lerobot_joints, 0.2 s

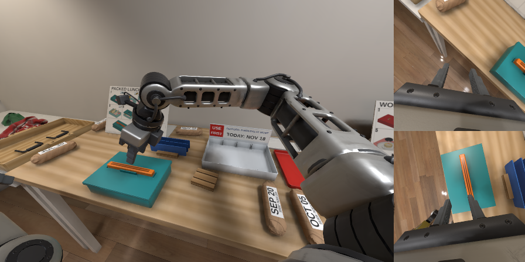R joints 104 39 -90 110 -90 70 30, 465 -65 1041, 33 31 -89, 68 -73 0, 40. L joints 60 -18 35 92 -23 -109 134, 587 266 1010, 52 -15 -84, -27 -96 0, 49. Torso joints 389. Base. Camera 116 -49 1288, 73 -47 -49, -54 -84 0
{"right_j1.pos": 104.0, "right_j2.pos": 39.3, "right_j3.pos": -90.4, "right_j4.pos": 110.3, "right_j5.pos": -90.2, "right_j6.pos": 70.4, "right_j7.pos": 30.4, "right_grip.pos": 36, "left_j1.pos": 59.9, "left_j2.pos": -18.0, "left_j3.pos": 35.4, "left_j4.pos": 91.7, "left_j5.pos": -23.2, "left_j6.pos": -109.1, "left_j7.pos": 133.5, "left_grip.pos": 44, "t1.pos": 389.0, "forward.pos": 0.0, "left.pos": 0.0, "turn_left.pos": 0.0}

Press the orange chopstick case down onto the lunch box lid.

{"done": true}
